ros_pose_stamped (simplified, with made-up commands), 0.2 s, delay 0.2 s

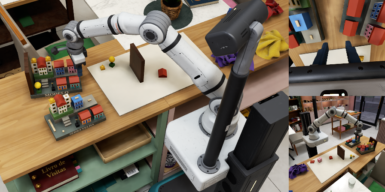R 576 405 164, -1 0 -100, 100 -7 -1, 38. Base. Camera -591 812 1437, 54 -36 -76, -50 -86 5
pose: {position: {x: 0.5763, y: 0.4046, z: 0.1640}, orientation: {x: -0.731, y: -0.683, z: 0.003, w: 0.001}}
gripper: {position: 0.0382}
base: {forward: 0.0000, left: 0.0000, turn_left: 0.000}

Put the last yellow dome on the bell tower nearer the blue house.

pose: {position: {x: 0.6228, y: 0.3262, z: 0.1242}, orientation: {x: -0.744, y: -0.668, z: 0.002, w: -0.003}}
